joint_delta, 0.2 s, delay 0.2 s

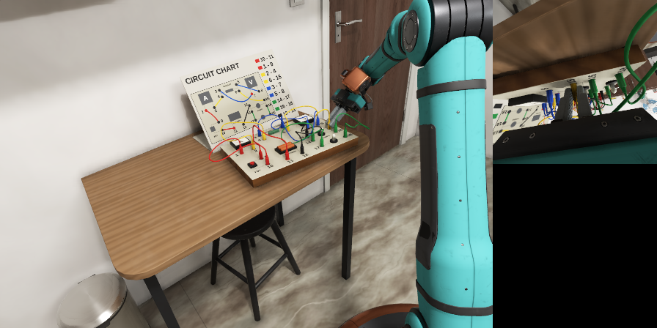R joints 16 21 97 41 94 -132, 747 -51 815, -21 74 -63, -96 -27 0, 10. Base. Camera -186 347 1298, 85 -7 -52, -17 -97 -15

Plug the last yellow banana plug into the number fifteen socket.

R501500499501503500490 B500500500
